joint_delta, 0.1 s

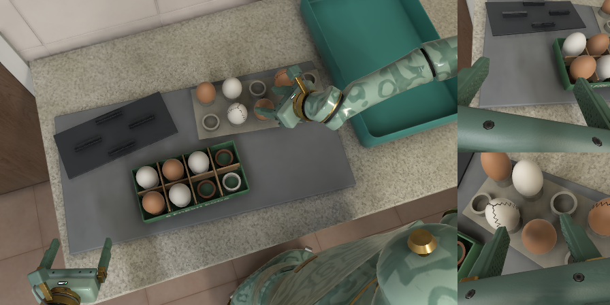R joints 93 48 -120 117 39 -56 -78, 503 -179 120, 68 21 -70, 29 -96 0, 61. L joints -15 66 9 114 -102 44 -39, 448 363 172, 69 -48 -54, -57 -82 0, 100. Torso joints 527. Base. Camera 188 166 1044, 27 -19 -94, -58 -81 0

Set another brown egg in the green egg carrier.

R471485503470471514508500 B500500500
